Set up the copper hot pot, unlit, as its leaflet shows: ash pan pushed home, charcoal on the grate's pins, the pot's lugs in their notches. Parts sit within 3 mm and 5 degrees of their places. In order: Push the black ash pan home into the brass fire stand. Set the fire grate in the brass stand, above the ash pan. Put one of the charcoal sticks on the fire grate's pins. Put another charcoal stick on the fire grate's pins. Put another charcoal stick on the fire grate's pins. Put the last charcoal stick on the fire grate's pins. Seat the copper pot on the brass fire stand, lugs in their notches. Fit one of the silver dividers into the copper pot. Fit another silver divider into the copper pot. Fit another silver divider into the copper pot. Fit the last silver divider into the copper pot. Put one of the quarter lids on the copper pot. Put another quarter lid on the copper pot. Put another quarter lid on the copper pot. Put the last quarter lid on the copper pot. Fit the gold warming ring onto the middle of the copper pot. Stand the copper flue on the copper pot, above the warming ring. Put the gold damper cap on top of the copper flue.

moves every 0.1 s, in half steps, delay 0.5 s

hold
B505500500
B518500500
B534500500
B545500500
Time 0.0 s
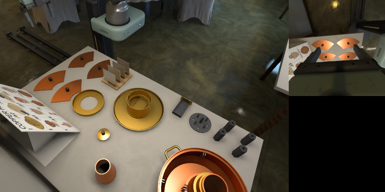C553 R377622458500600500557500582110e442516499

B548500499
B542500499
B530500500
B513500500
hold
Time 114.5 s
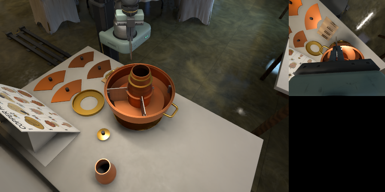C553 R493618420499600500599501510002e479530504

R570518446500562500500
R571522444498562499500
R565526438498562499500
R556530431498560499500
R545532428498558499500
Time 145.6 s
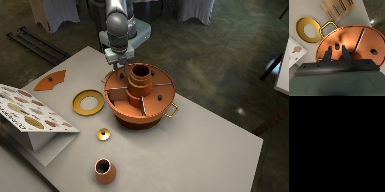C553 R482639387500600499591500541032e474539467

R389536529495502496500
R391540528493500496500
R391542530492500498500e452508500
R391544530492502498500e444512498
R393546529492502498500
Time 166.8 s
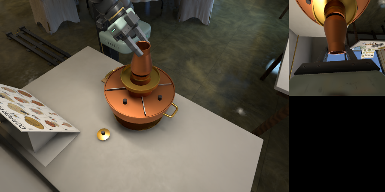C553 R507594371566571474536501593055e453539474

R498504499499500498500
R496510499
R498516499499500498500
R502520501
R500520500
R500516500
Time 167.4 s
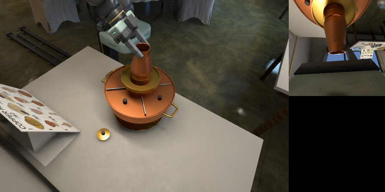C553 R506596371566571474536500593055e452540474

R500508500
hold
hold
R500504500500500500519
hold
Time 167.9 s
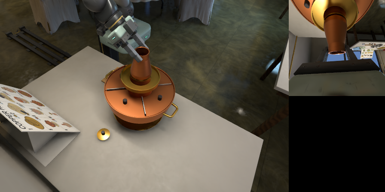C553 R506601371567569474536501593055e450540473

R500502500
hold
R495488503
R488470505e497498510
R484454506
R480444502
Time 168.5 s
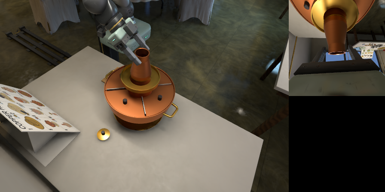C553 R506602371567569474536501593074e450541473

R479448494501498502500
R471468477503496503500
R458502458503496505500
R444534443502496507500
R436560435502496507466
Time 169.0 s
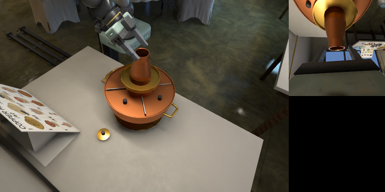C553 R504596372567569474536501593074e450540475

R435578432503498509500
R437584437503498509500
R443590441502496509500
R443596445502496509500
R448600449502496509500
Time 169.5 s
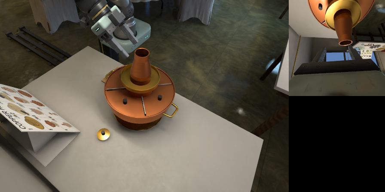C553 R493592364565573477533500594074e447545467

R452602452502496509500
R457606456503496509500
R462610459503498509500
R467614465502498509500
R475616474500496508500
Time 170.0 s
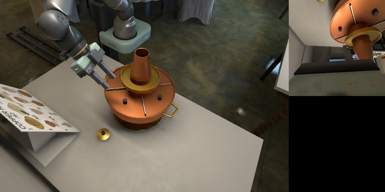C553 R476616347559578482530500596040e440562448

R485618481500498508500
R493608489500498506500
R502588501501498504500
R507564506501500504500
R507536506
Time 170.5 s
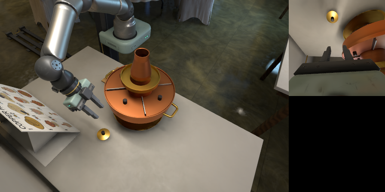C553 R464646335553583486526499597040e438583432

R503518503
hold
R500500500
hold
hold
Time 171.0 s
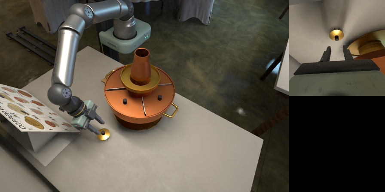C553 R463673333549586488524500597040e439596426

R500518500
R502534499
R505538497
R505530497500500500490
R504520499
R502508501500500500471
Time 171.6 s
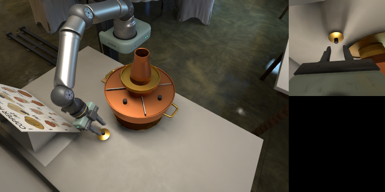C553 R463675333549586488524500597040e438596426

hold
R500502500
hold
R500498500
R500478500e495492503
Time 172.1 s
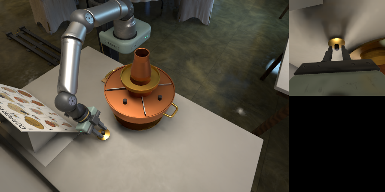C553 R464683333549586488524500597030e439601425

R500452500
R502418501
R503390503500502500500
R506376508
R511374512500502500500
R517374513502502501500
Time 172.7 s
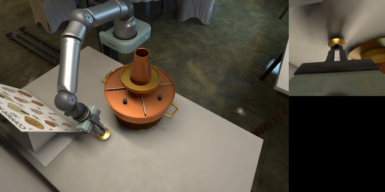C553 R465680333549586488524500597015e438601425

R520374518502502501500
R526378525500502500500
R529380529500504500500
R534384533500504500500
R541388537500504500500
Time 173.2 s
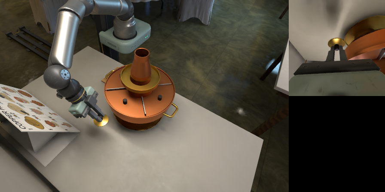C553 R466649335548587487526500597015e440584431

R549390544
R554396550500504500500e522444551
R560406558
R566416566501504498500
R577432571501504498500
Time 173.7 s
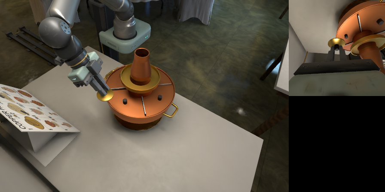C553 R475615343547587485529500596015e446566441

R576452573502504501500
R563484563502504501500
R549508546500504500500
R526520525
R510520509
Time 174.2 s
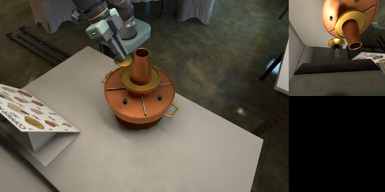C553 R492589359547587483533500594015e454549456

R501512502
hold
hold
hold
R499508498
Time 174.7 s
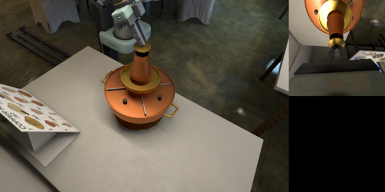C553 R505588371546587482536500593015e462539471

R499516498
R498520499501500498500
R498518499
R500512500
hold
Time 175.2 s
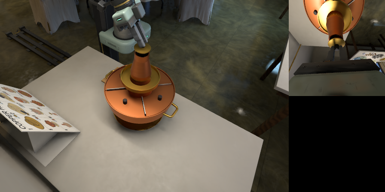C553 R505589372546587482536500593015e462539471

hold
hold
R500502500500500500515
hold
hold
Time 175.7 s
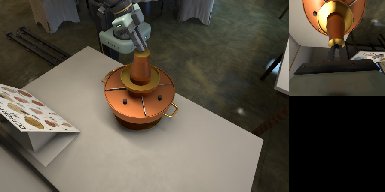C553 R505593371547587482536500593015e461539471

hold
R498488501
R493468502
R488450511
R491438522
R492438539
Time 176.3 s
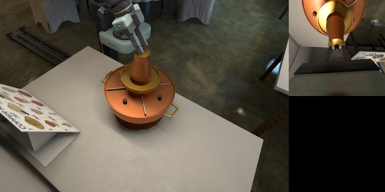C553 R505593371547587482536500593030e461539471

R490452560
R487468571
R488482574
R491492558
R495496538
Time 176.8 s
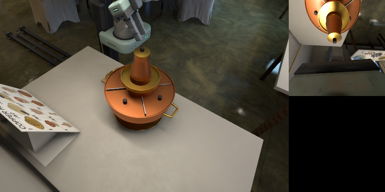C553 R503581375547586482536500593030e462538474

R497500518
R498500506
hold
R500500500
hold
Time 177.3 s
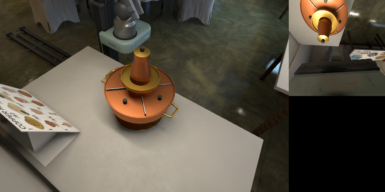C553 R500575393547586482536500593030e473531494

hold
hold
hold
hold
hold
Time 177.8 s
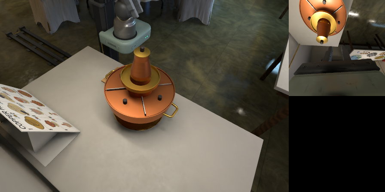C553 R500575394547587482536500593030e473531495

hold
hold
hold
hold
hold
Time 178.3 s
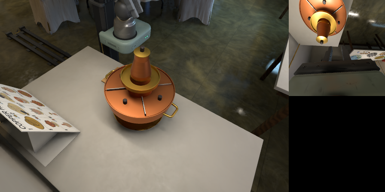C553 R500575394547587482536500593030e473531495

done
